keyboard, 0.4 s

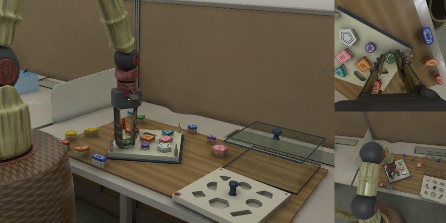R -119 505 1231, 0 100 0, -90 0 -43, 34. Base. Camera 564, 1 31 95, 100 -4 0

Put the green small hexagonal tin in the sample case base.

> f3 w1 z15
